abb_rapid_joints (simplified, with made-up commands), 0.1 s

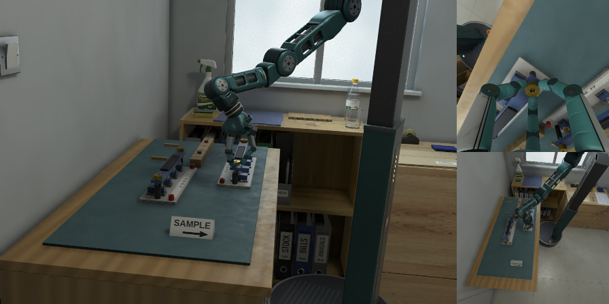R joints -62 50 31 24 -113 39, 265 445 949, 0 0 -100, 89 45 0, 25, tips 0 -21 152, 18 10 152, -18 11 152. Torso joints 813. Base. Camera -368 1832 1409, 41 -87 -27, -90 -44 5
MoveAbsJ [-62.5,50.1,30.9,24.2,-113.2,39.1], v10, fine, tool0;
g_MoveTo 25.0;
Set_thumb [0.0,-21.0,151.9];
Set_index [17.6,10.1,152.2];
Set_middle [-18.3,10.5,152.2];
Set_torso [813.5];
Set_base [0.0,0.0,0.0];

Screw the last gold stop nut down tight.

MoveAbsJ [-62.3,49.5,32.0,25.3,-113.0,41.2], v50, fine, tool0;
g_MoveTo 8.3;
Set_thumb [0.0,-20.0,151.9];
Set_index [14.5,8.1,152.2];
Set_middle [-15.0,8.9,152.2];
